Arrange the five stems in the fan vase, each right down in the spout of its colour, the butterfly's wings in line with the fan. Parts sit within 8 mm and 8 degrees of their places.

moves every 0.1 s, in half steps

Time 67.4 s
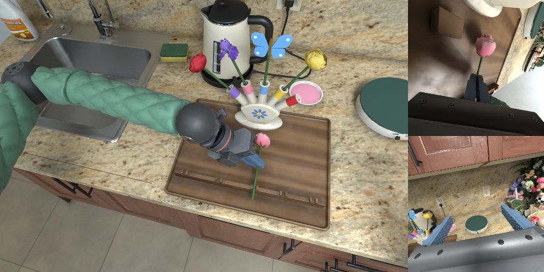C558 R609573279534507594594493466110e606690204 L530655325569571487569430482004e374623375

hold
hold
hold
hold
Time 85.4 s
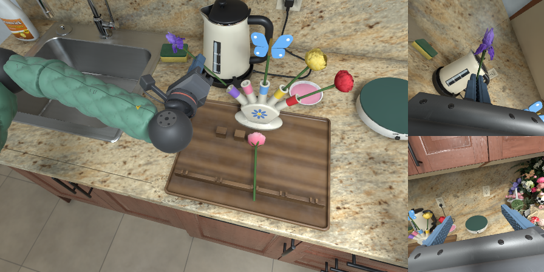C558 R609573279534507594594493466110e606690204 L494609376526501597570431482003e365611375

hold
hold
L504504500500502500500
L513514500498504501500
L519520497
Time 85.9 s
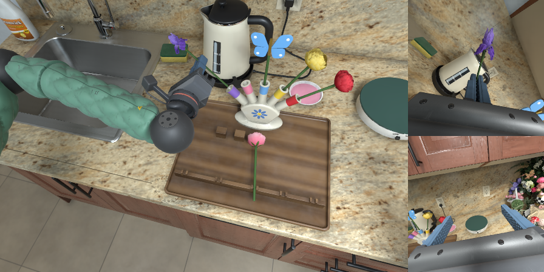C558 R609573279534507594594493466110e606690204 L496611377527502596570431481003e366612375

L520520495
L527530491
L532538488
L532534488
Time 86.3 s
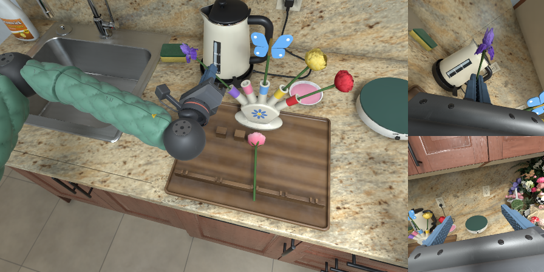C558 R609573279535507594594493466110e606690204 L502618375528502596570431482003e373616376

L527526491
L515516495
L504508496
hold
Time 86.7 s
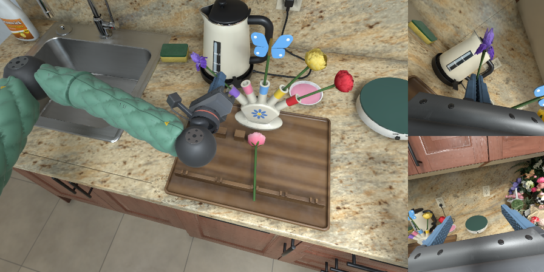C558 R609573279534507594594493466110e606690204 L506622374528502596570431481003e378619376

hold
hold
L497496499500500500517
hold
hold
